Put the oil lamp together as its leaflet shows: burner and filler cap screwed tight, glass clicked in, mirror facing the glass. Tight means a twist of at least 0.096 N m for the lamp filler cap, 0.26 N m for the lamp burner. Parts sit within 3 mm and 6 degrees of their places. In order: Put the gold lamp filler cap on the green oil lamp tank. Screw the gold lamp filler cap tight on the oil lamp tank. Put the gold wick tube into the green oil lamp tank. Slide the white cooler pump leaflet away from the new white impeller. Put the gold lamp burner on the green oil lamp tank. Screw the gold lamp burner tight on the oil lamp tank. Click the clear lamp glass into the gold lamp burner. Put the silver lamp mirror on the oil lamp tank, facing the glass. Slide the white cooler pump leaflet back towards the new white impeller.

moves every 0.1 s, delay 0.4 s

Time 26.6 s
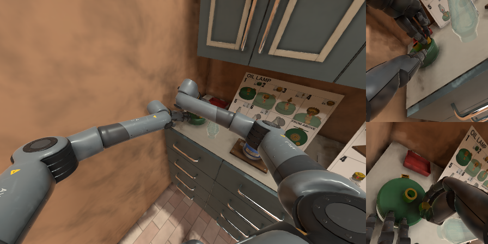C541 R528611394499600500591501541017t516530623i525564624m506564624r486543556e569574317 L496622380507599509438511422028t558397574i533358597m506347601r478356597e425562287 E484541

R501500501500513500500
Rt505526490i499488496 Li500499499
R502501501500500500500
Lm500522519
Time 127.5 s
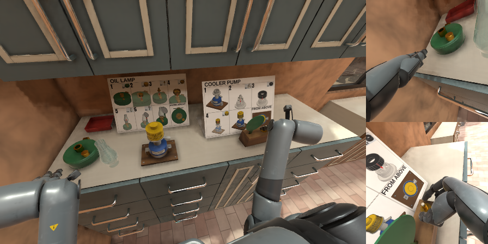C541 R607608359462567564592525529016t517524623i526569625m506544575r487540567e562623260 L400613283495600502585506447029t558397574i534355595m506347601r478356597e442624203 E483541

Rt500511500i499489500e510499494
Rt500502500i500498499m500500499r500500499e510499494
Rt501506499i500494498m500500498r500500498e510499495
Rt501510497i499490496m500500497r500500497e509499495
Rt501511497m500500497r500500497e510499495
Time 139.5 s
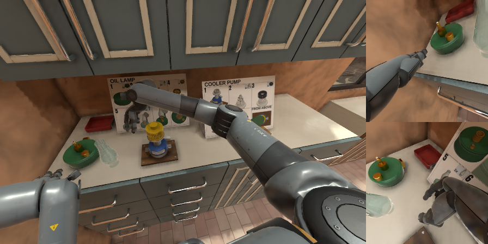C541 R442606355497584445431538562020t517521624i526572625m506544575r487540567e540562321 L400613283495600502585505447029t558397574i534355595m506347601r478356597e442624203 E483541

R561501513514485478500
R560496514516488477500
R556489515518491476500
R552484516520494476500
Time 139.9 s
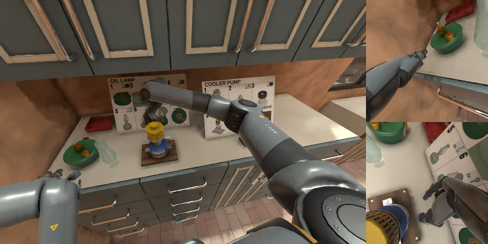C541 R469610361531586460426548547020t517521624i526572625m506544575r487540567e550558323 L400613283495600502585505447029t558397574i534355595m506347601r478356597e442624203 E483541

R544478516521497476500
R538474516521499476500
R530471515521501477500e499483500
R524470514520502479500e497483500
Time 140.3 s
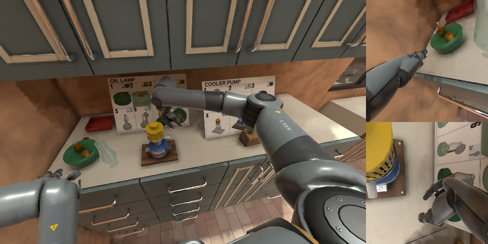C541 R496609368562577488435560548020t517521624i526572625m506544575r487540567e562552323 L400613283495600502585505447029t558397574i534355595m506347601r478356597e442624203 E483541

R517471512519503482500
R512475509516503485500
R507480507512503489500
R505486505508502492500
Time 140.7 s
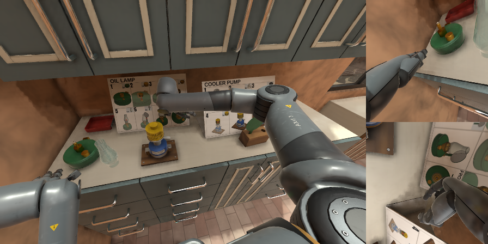C541 R513598376584553510455561565020t517521624i526572625m506544575r487540567e566546322 L400613283495600502585505447029t558397574i534355595m506347601r478356597e442624203 E483541

R503493503504501495500
hold
R500499500
hold
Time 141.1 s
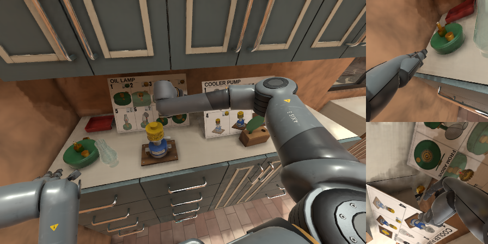C541 R519586381594530516470551581020t517521624i526572625m506544575r487540567e564541322 L400613283495600502585506447029t558397574i534355595m506347601r478356597e442624203 E483541

hold
hold
R508502502500499500500t500505500i499495500
R516505504500498500500
R520505505t500505500
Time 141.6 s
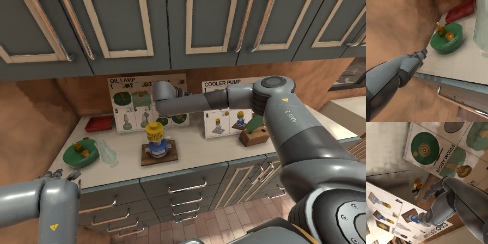C541 R520584381595525516473549583020t517521624i526572625m506544575r487540567e563541322 L400613283495600502585506447029t558397574i534355595m506347601r478356597e442624203 E483541

R519504505t501504499i500496499
R516502504t501512497i499489497m500500497r500500498
R514502503500499500500t500502500i500498500m500501500r500500499
R509501502t500506498i499494498m500500498r500500498
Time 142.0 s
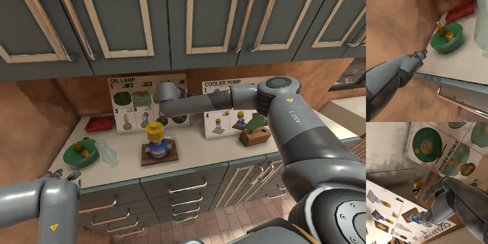C541 R524585383595525517472549582014t517525624i525568625m506544575r487540567e566541322 L400613283495600502585505447029t558397574i534355595m506347601r478356597e442624203 E483541

R504501500500500500500t499494502i500505502m500500502r500500501
Rm500500501
hold
Rt500498500r500500501
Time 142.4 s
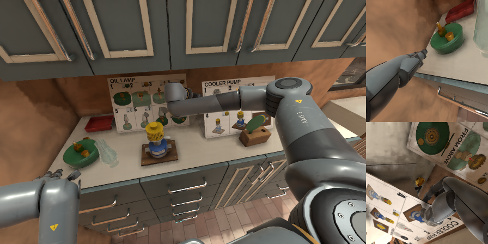C541 R531586384595526518471549582004t517532622i525561624m506544574r487540565e572541321 L400613283495600502585505447029t558397574i534355595m506347601r478356597e442624203 E483541

Ri500501500
R500499500t500507500i499494500
Rt500505500
Rt500505500
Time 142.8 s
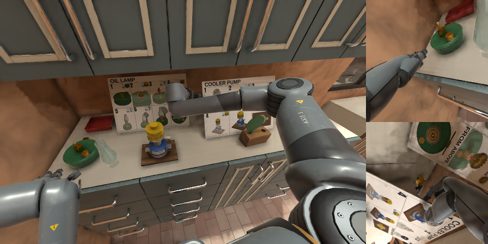C541 R531586384595526518471549582010t516527624i525565625m506544575r487540566e572541320 L400613283495600502585505447029t558397574i534355595m506347601r478356597e442624203 E483541

Rt500505500i499494500
Ri499494500
Rt500505500i499494500
Rt500505500i499494499
Rt500505500i500498499
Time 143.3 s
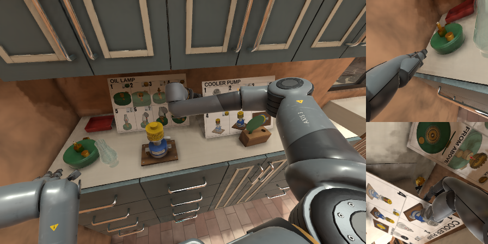C541 R531586384595526518471549582003t517532624i525560625m506544575r487540567e572541320 L400613283495600502585505447029t558397574i534355595m506347601r478356597e442624203 E483541

Rt501502499i500496498
Rt501505498i499492497m500500499r500500499
Rt501509497i499488496m500500497r500500497
Rt501510496i499487495
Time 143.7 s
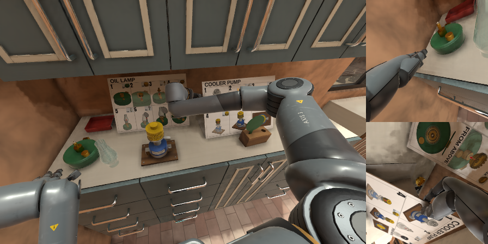C541 R531586384595526518471549582000t517537624i524554626m506544575r487540567e572541320 L400613283495600502585505447029t558397574i534355595m506347601r478356597e442624203 E483541

Rt501511496m500500497r500500497
Rm500500497r500500497
Ri499489496m500500497r500500497
Rm500500497r500500497
hold
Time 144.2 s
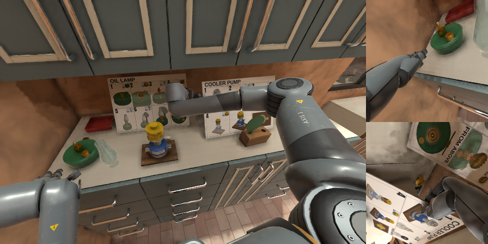C541 R531586384595526518471549582000t517538624i524553625m506544572r487540564e572541320 L400613283495600502585505447029t558397574i534355595m506347601r478356597e442624203 E483541

Rm500500497r500500497
hold
R506500501
R516500503m500500497r500501499e511495496
R523500504
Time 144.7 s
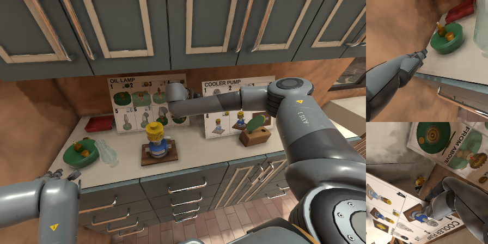C541 R531586384595526518471549582000t517538623i524553625m506544568r487540560e572541320 L400613283495600502585505447029t558397574i534355595m506347601r478356597e442624203 E483541

R526500504
R526500505m500501499r500501499
R525500505
R525500505
R525500505
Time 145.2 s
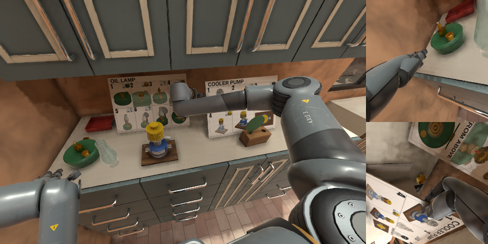C541 R537586385595525518471549582000t517538623i524553625m506544564r487541558e576540319 L400613283495600502585505447029t558397574i534355595m506347601r478356597e442624203 E483541

R526500505
R526499504
R526499504e515494490
R525500505
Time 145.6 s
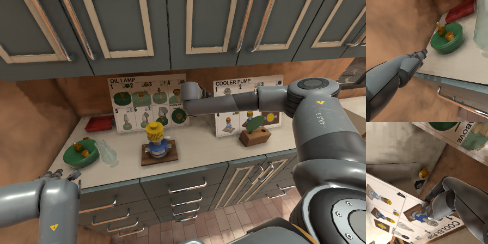C541 R547586388595526518471549582000t516538623i524553625m506545563r487542557e584539316 L400613283495600502585505447029t558397574i534355595m506347601r478356597e442624203 E483541

R524500505
R525500505
R525499505
R523499504
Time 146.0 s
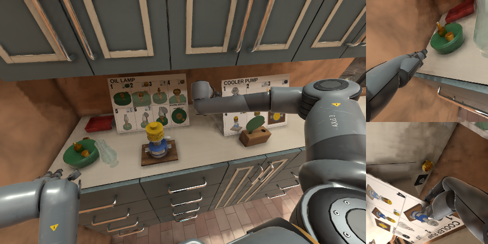C541 R558586390595526518471549582000t516538623i524553625m506545563r487542557e590538312 L400613283495600502585505447029t558397574i534355595m506347601r478356597e442624203 E483541

R516500503
R508500501
hold
hold
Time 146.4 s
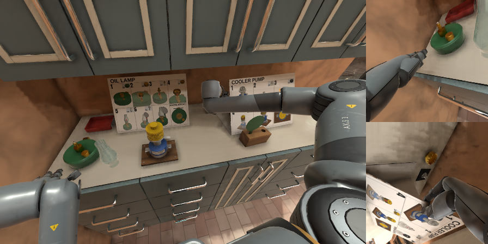C541 R569586392595526518471549582000t516538623i524553625m506545563r487542557e596537308 L400613283495600502585505447029t558397574i534355595m506347601r478356597e442624203 E483541

hold
Rt501505498i500494498
R499499500t500499500i500499500
Ri500501500
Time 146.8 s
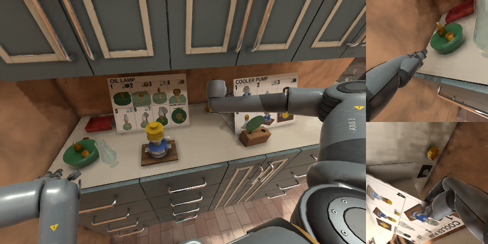C541 R573586393595526518471549582000t516538623i524553625m506545563r487542557e598537306 L400613283495600502585505447029t558397574i534355595m506347601r478356597e442624203 E483541

Rt500499500i500502500
Rt500498500i500502499
Rt500498500i501507501
Rt500492500i501514499m500499504r500499504
Rt500486500i502519497m500498507r500498506
Rt500483500i502520498m500499508r500499507
Rt501482500i502518500m500500506r500499506
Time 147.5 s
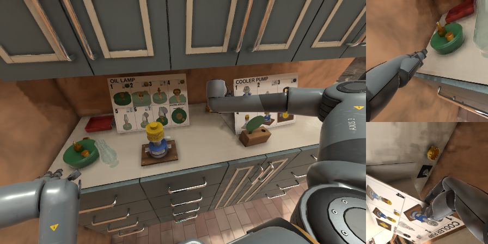C541 R573586393595526518471549582000t516535624i524553625m506545563r487542557e598537306 L400613283495600502585505447029t558397574i534355595m506347601r478356597e442624203 E483541

Rt500482500i501516501m500500505r500500504
Rt500482500i501516501m500500503
Rt500488500i501511500m500500502r500500501
Rt500494500
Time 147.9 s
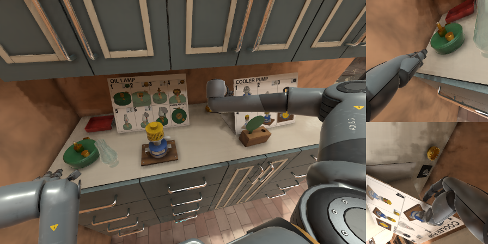C541 R573586393595526518471549582017t516523624i526570624m506543570r487540562e598537307 L400613283495600502585506447029t558397574i534355595m506347601r478356597e442624203 E483541

hold
hold
hold
hold
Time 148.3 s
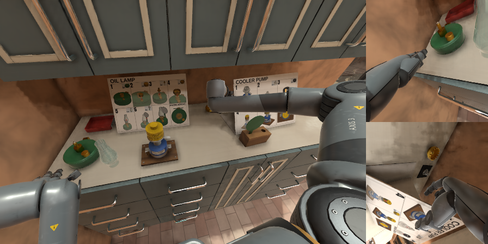C541 R573586393595526518471549582048t517502624i527590625m506543574r487540566e598537306 L400613283495600502585505447029t558397574i534355595m506347601r478356597e442624203 E483541

R495500498
R486499497
R479498496
R477498496
R478501498501502502500e486500510
R481505501502505506500
